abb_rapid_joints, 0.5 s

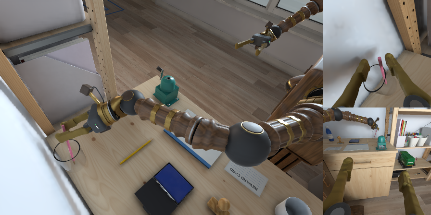R joints 130 45 30 124 61 -36 43, 404 -58 120, 13 98 -14, 95 -16 -25, 100. L joints 133 72 32 69 35 50 68, 510 800 132, 43 83 -36, 78 -54 -32, 36. Torso joints 213. Camera 142 822 596, 42 -48 -77, -69 -72 8
T_ROB_R: MoveAbsJ [129.8,45.2,30.1,123.8,61.1,-35.9,43.5], vmax, fine, tool0;
T_ROB_R: g_MoveTo 100.0;
T_ROB_L: MoveAbsJ [133.2,72.1,31.5,68.9,35.4,50.1,67.9], vmax, fine, tool0;
T_ROB_L: g_MoveTo 36.0;
Set_torso [212.8];

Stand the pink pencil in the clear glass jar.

T_ROB_L: MoveAbsJ [145.5,79.9,31.5,85.0,30.2,63.5,63.5], vmax, fine, tool0;
T_ROB_L: g_MoveTo 77.3;
